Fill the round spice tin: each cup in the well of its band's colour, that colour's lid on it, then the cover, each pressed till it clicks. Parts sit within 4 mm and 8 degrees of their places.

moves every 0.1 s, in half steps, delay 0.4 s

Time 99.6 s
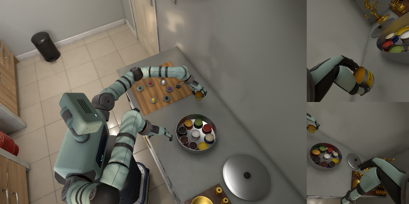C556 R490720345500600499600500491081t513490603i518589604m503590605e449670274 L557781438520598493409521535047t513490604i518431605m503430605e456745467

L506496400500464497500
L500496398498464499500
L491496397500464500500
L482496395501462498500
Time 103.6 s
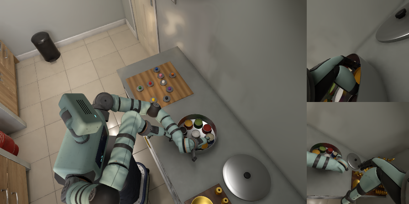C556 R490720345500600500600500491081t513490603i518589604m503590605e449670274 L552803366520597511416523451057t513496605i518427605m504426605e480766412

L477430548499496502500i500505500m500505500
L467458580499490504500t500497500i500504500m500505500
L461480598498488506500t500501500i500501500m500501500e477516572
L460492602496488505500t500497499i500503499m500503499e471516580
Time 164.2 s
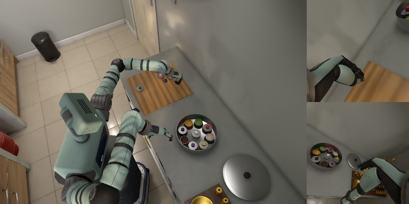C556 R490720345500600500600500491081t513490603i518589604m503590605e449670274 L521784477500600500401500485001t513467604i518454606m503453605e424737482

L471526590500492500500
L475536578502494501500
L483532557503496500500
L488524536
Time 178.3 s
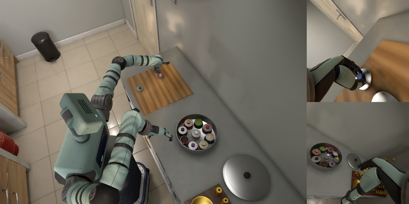C556 R490720345500600499600500491081t513490603i518589604m503590605e449670274 L484805533500600500530500405015t512474604i518447605m504447605e427732481

L533438428500516500500t501489496m500504498
L541464413500518500500t501487496i500508498m500505498
L544484406500520500500
L546494403500522500500
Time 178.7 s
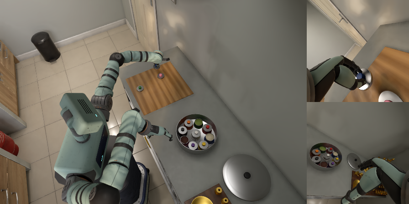C556 R490720345500600499600500491081t513490603i518589604m503590605e449670274 L486789530500600500527500404014t512474604i518447605m503447605e426719480

L547498401498522499500
L546498400498522499500
L545496401500522500500
L546498400499520502500
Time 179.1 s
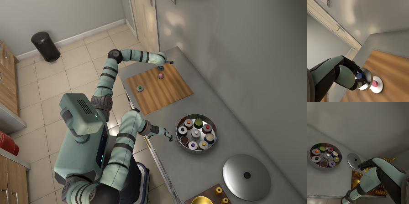C556 R490720345500600499600500491081t513490603i518589604m503590605e449670274 L497783508500600501510501401014t512473604i518447605m503447605e427718479

L546498403497520500500t501490497i499507498m500504498
L546498403498522499500t501492498i499506498m500504499
L546498403498522499500
L545498401500522500500m501503499
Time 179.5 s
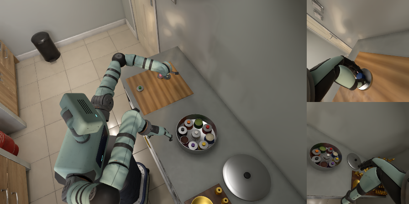C556 R490720345500600499600500491081t513490603i518589604m503590605e449670274 L506783489500600501496501400014t512473604i518447605m503447605e434729479

L545496401500522500500t501491498
L545496401498522499500t502489497m501504498
L545498401498522499500t502488496i499507498
L545498404500520500500t502487496i499508498
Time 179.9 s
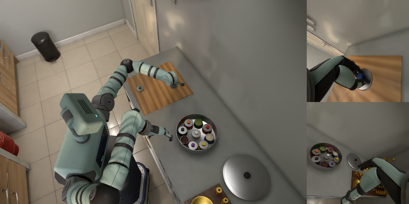C556 R490720345500600499600500491081t513490603i518589604m503590605e449670274 L518783467500600500479500402014t512474604i518447605m503448605e446738474

L546496403501520498500t501487496
L545496401500522497500e556530437
L544496403498522499500e551530433
L544498403498522499500
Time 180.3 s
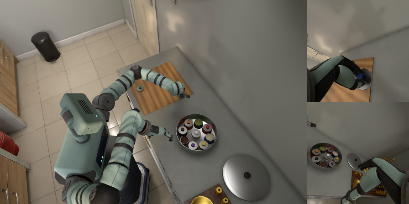C556 R490720345500600499600500491081t513490603i518589604m503590605e449670274 L530784443499600500461500408014t513474604i517447605m504447605e460745464

L544498403498522499500
L544496403500522500500
L545498401501522498500
L545498401500522497500
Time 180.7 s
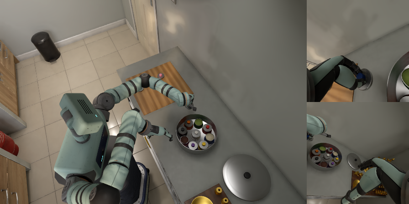C556 R490720345500600499600500491081t513490603i518589604m503590605e449670274 L540784424500600500448500414014t513474604i517447605m504447605e472750450

L545496404498522499500
L543496407498522499500
L539498412500520497500
L533498430500516497500
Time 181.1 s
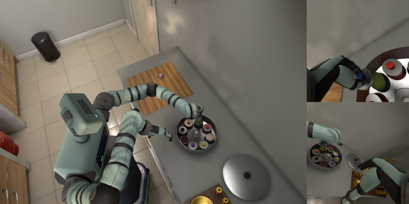C556 R490720345500600499600500491081t513490603i518589604m503590605e449670274 L550784403499600501435500424014t513474604i517447605m504447605e481751432

L523496452498510499500
L509496477498506499500
Lt501490497i500507497
Lt500492498i500506498m500503499
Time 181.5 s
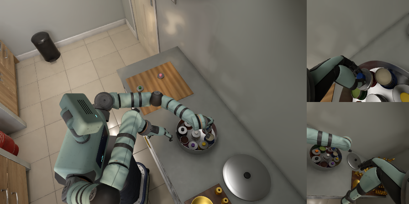C556 R490720345500600499600500491081t513490603i518589604m503590605e449670274 L560784383499600501424500435014t513474604i517447605m504447605e486748415

hold
hold
hold
L497498500
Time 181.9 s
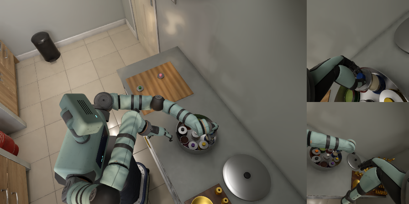C556 R490720345500600500600500491081t513490603i518589604m503590605e449670274 L563784378500600500421500438014t513474604i518447605m504447605e487747412

hold
hold
hold
L496510502
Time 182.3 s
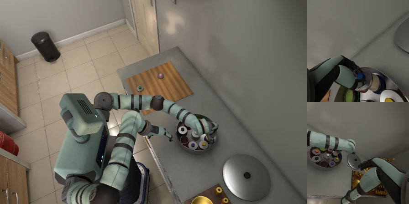C556 R490720345500600500600500491081t513490603i518589604m503590605e449670274 L563784378500600500421500438014t512474604i518447605m504447605e487747412

L498524503
L497536500
L497542500
L497534500
L497520500
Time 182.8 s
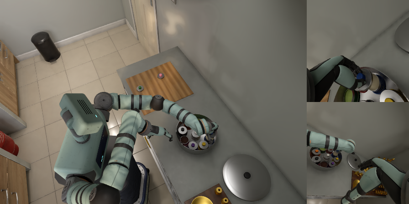C556 R490720345500600500600500491081t513490603i518589604m503590605e449670274 L563786379500600500421500438014t512474604i518447605m504447605e486749412

L497512500
L496508499
L496508499
L497510500
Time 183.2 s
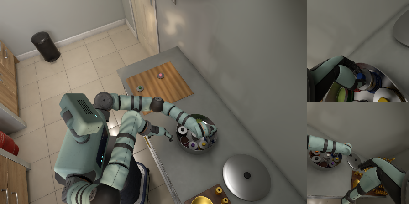C556 R490720345500600500600500491081t513490603i518589604m503590605e449670274 L563795379500600500421500438014t512474604i518447605m504447605e485752411

L498514499
L497522500t502490497
L497528500t502489497i500507498m500504499
L499534502t502487496
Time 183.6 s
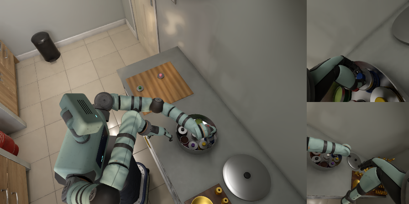C556 R490720345500600500600500491081t513490603i518589604m503590605e449670274 L563797379500600500421500438014t512474604i518448605m504447605e485753411

L499534502i499508498
hold
hold
hold
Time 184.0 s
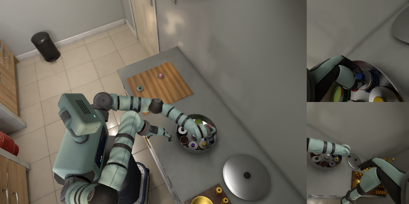C556 R489720345500600500600500491081t513490603i518589604m503590605e449670274 L563798378501600500421501438014t512473604i518447605m503447605e485753410

L499524502t501490497i500506498m500503499
L499514502t501497500i500502500m500501500
L499508502t500501500i500499500m500499500
L499502502t500501500i500498500
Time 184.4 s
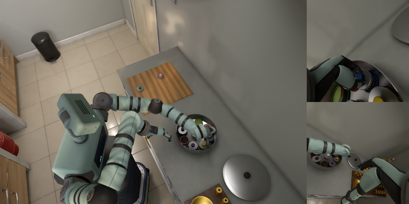C556 R489720345500600500600500491081t513490603i518589604m503590605e450670274 L563798378501600500421501438014t512473604i518447605m503447605e485753410

L496500502t500502500i500497500m500498500
L496498502t500503500i500496500m500497500
L496496502t500505500i500495500m500495500
L496492499i500495500
